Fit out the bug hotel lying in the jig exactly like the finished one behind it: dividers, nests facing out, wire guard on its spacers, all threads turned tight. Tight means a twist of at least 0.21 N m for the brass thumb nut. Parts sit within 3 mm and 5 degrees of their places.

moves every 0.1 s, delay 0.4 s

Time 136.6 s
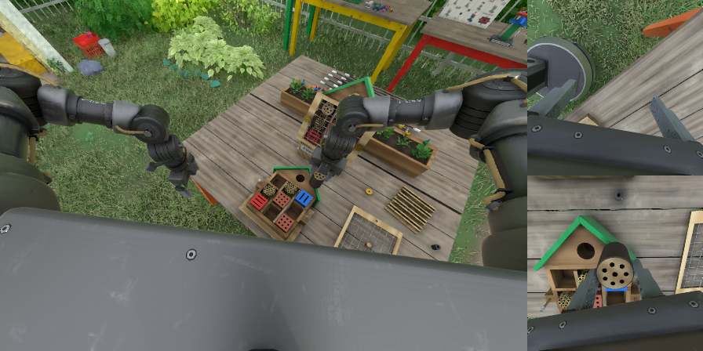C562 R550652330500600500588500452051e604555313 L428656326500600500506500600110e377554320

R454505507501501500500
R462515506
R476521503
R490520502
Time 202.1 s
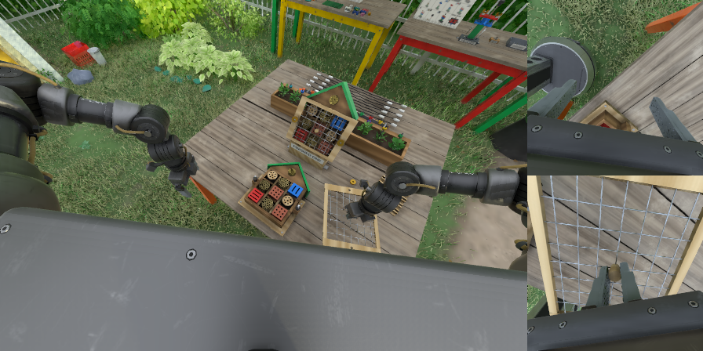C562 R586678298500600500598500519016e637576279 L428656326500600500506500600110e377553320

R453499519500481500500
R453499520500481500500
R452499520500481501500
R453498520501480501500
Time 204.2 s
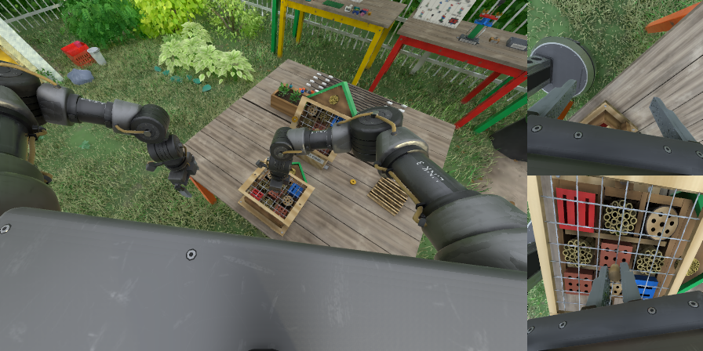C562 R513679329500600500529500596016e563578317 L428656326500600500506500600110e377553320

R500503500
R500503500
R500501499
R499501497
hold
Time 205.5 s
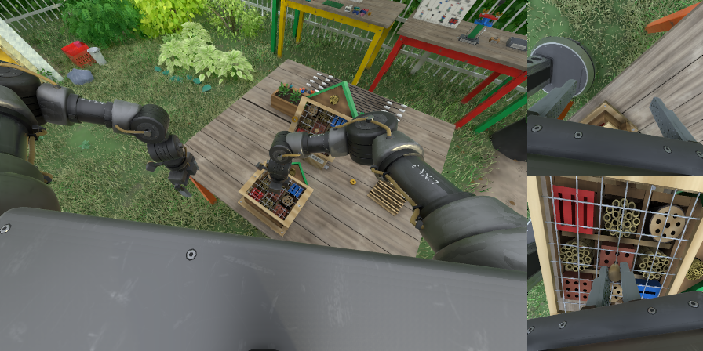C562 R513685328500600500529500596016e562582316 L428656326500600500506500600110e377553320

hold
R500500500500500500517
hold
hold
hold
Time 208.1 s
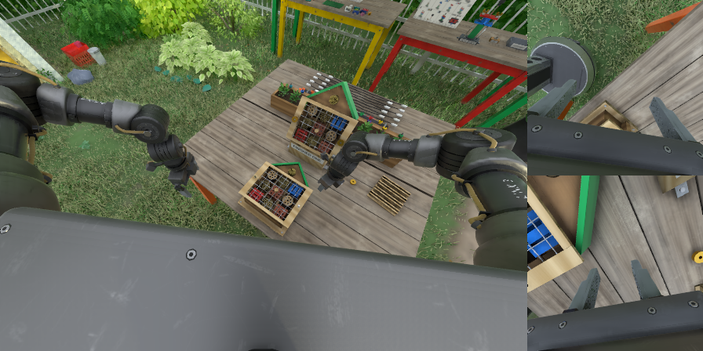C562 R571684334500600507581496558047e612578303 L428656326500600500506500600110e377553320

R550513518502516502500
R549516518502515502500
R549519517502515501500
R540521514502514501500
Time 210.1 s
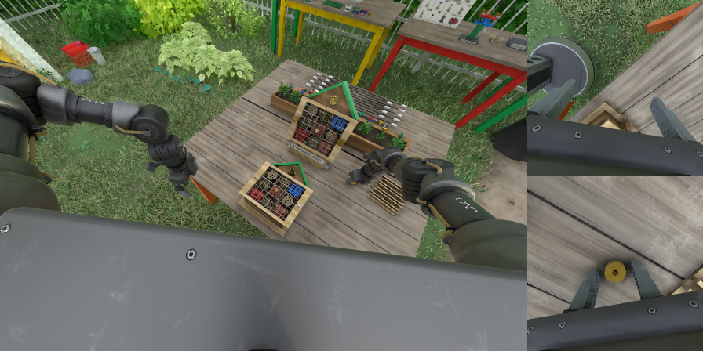C562 R617710351499599513600500508047e602599297 L428656325500600500506500600110e377553320

hold
hold
hold
R500498500
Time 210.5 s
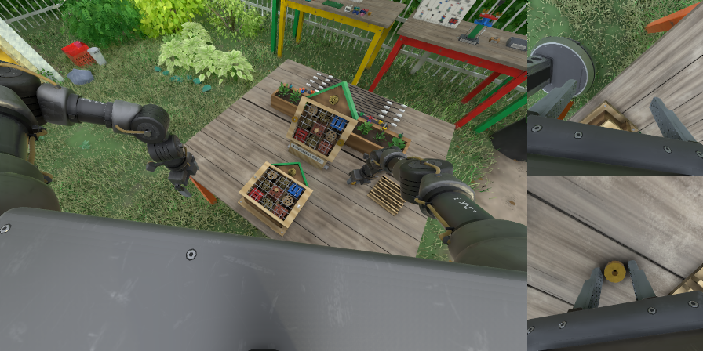C562 R617710351499599513600500508032e601600297 L428656326500600500506500600110e377553320

R500490499
R501481498
R501475497
R500476496
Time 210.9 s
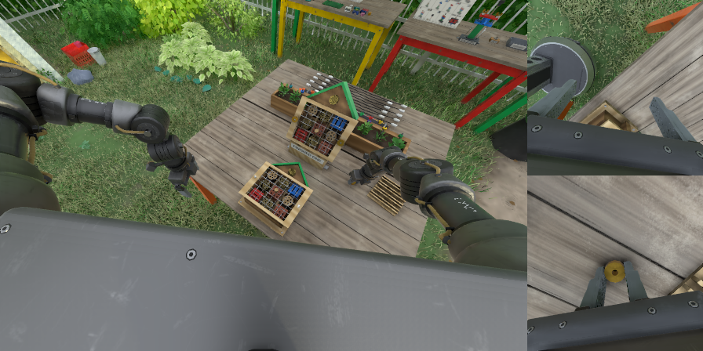C562 R617710351499599513600500508027e601599297 L428656326500600500506500600110e377553320

R500484497
hold
hold
hold
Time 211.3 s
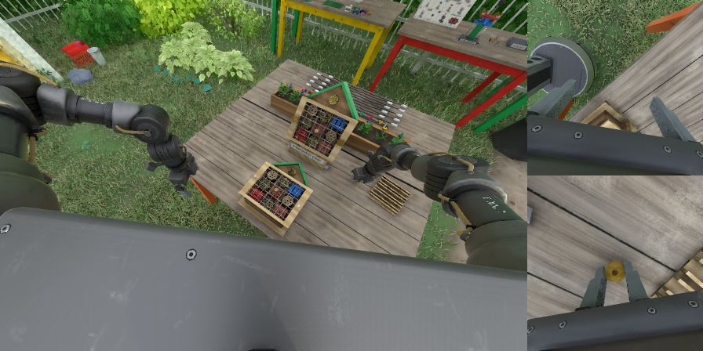C562 R617701350499599513600500508027e614590295 L428656326500600500506500600110e377553320

hold
hold
hold
R500500499
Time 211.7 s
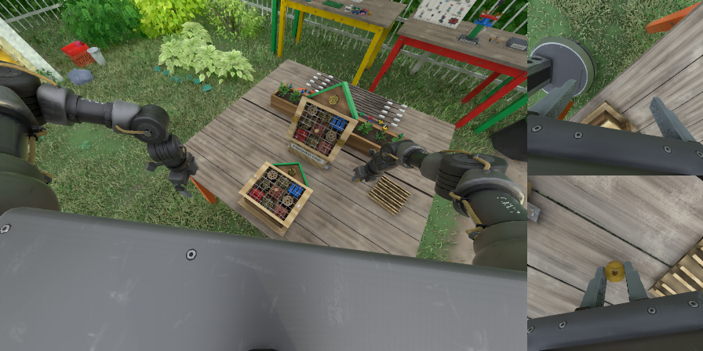C562 R617700350499599513600500508027e616589294 L428656325500600500506500600110e377553320

hold
hold
hold
R488488497500496499500
R474477495500492499500
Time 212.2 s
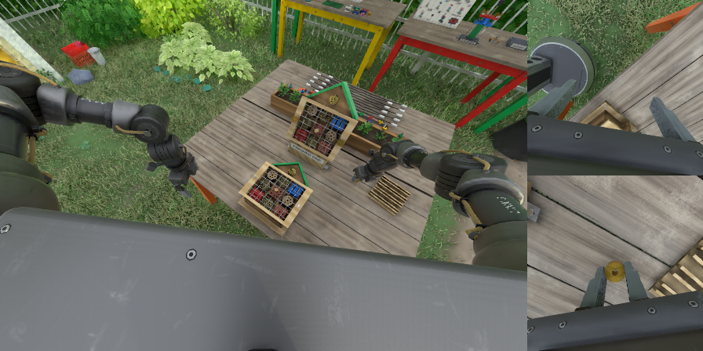C562 R617700350499599513600500508027e616589294 L428656326500600500506500600110e377553320

R460474493500489500500
R451481489499488500500
R446486488499488500500
R443489489499488500500
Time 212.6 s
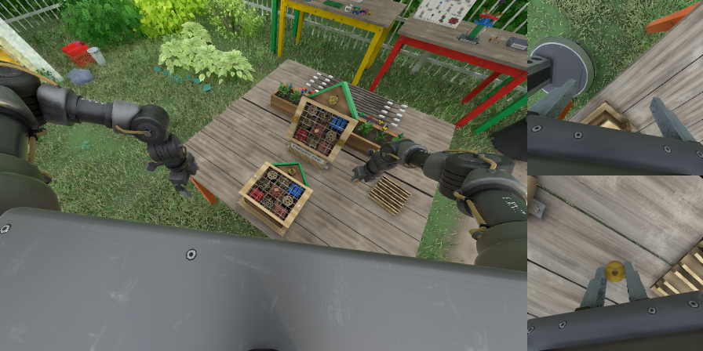C562 R614697349499599513599499511027e617588294 L428656325500600500506500600110e377553320

R443490490499488500500
R443490491499488500500e481496516
R443491492499488501500e477497518
R443491493499488500500
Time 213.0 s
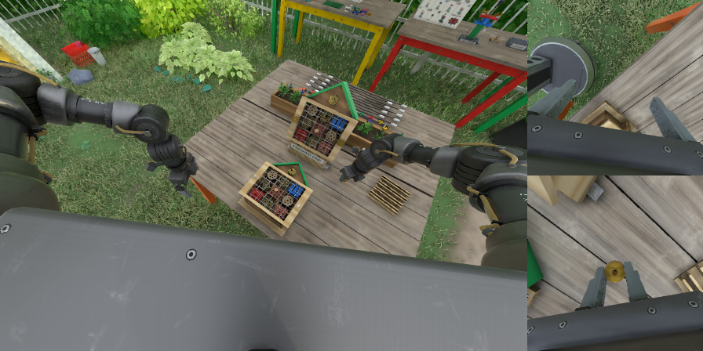C562 R594689345497599512596499528027e621582295 L428656326500600500506500600110e377553320

R443491494500488500500
R442490496500487500500
R442490498500487501500
R443491500500488501500
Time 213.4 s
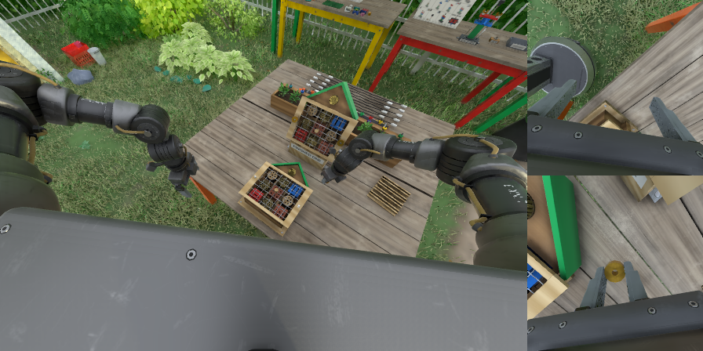C562 R570686342495599510590500544027e613581301 L428656326500600500506500600110e377553320

R442491502500488500500
R443490503500488500500
R442490505500488500500
R443491506500488500500
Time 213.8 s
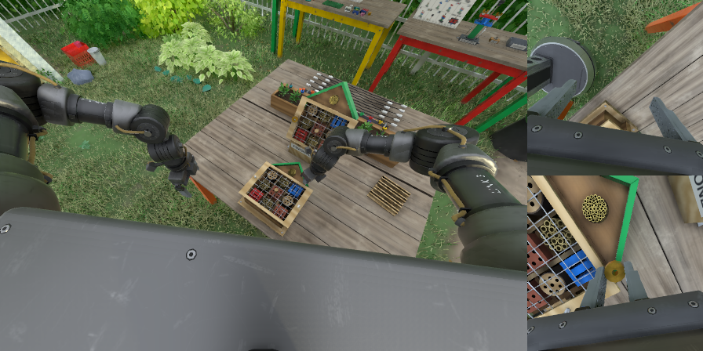C562 R546682340493599509580500559027e600581308 L428656325500600500506500600110e377553320

R443492507500488501500
R443492508501487501500
R443495508501487501500
R446499508501488500500
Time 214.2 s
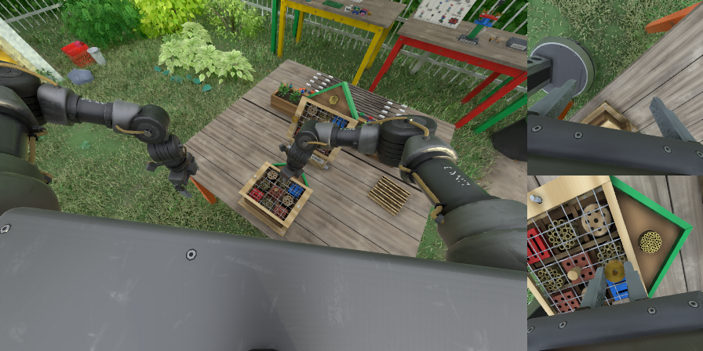C562 R523678342492599508569500572027e581581315 L428656325500600500506500600110e377553320

R457507506501491500500
R472512504501493500500
R487510502
R496505501500498501500
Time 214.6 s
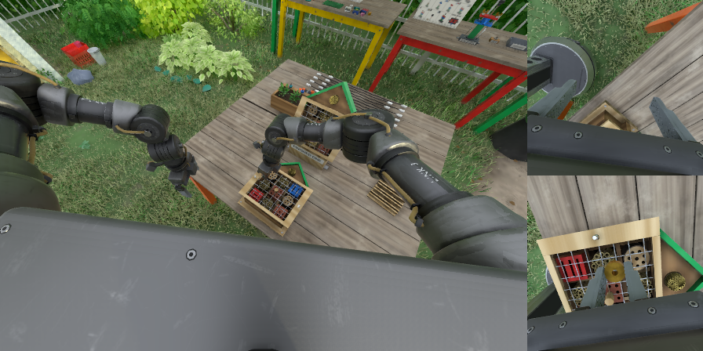C562 R496676346489599506553500585027e552579316 L428656325500600500506500600110e377553320

hold
hold
hold
hold
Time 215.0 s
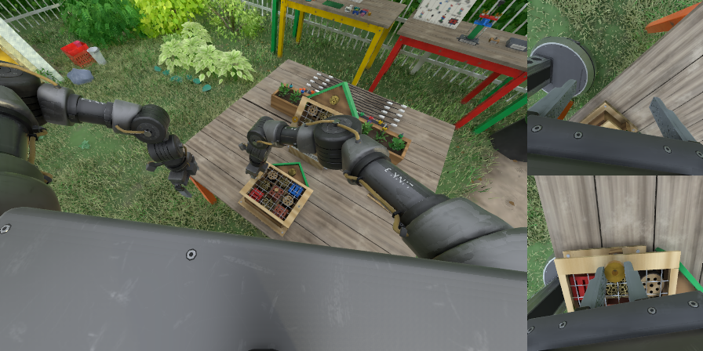C562 R489679347489599506547500588027e542581314 L428657326501600500506500600110e378553320

hold
hold
hold
hold
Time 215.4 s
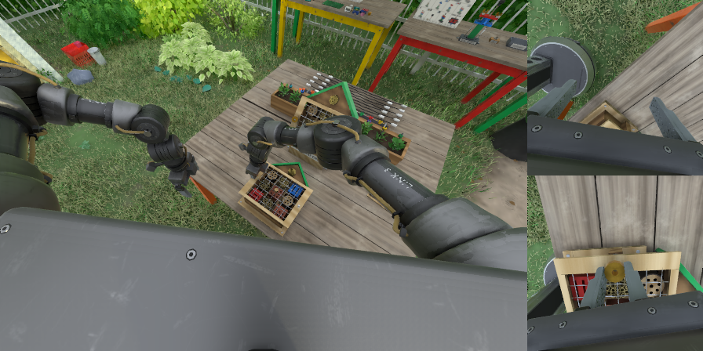C562 R489680347488599506547500588027e542581314 L428657326501600500506500600110e377553320

R500500500
R500502500
R500504500
R500506500
R500507500
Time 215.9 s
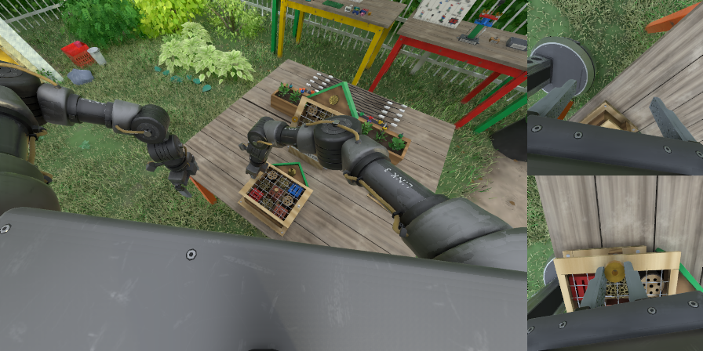C562 R489680347488599506547500588027e542581314 L428656325500600500506500600110e377553320

R500508499
R500507499
R500507500
R500504500
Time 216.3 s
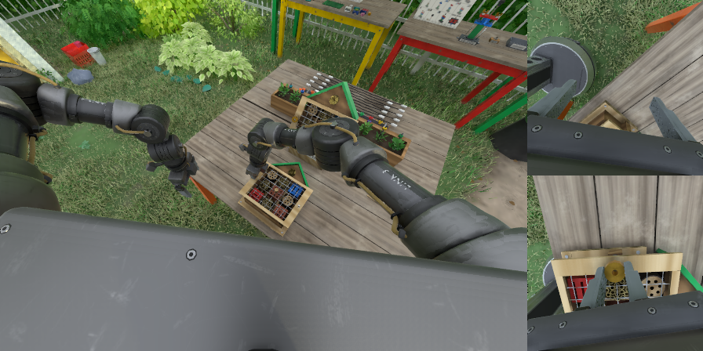C562 R489682347488599506547500588027e541582313 L428656325500600500506500600110e377553320

hold
hold
R500501500500500500511
hold
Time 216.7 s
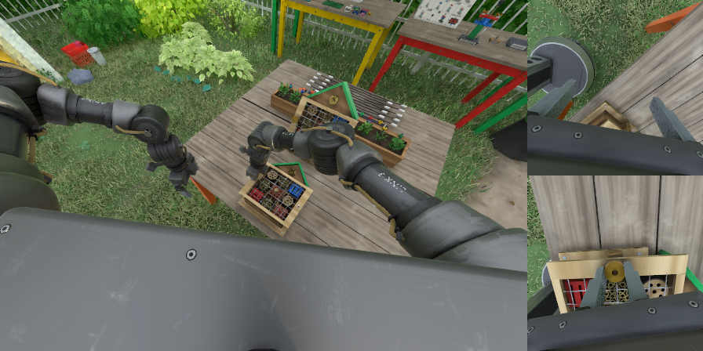C562 R489685347488599506547500588027e539584312 L428656326500600500506500600110e377553320

hold
hold
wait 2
R501490499
R503474497500498500500
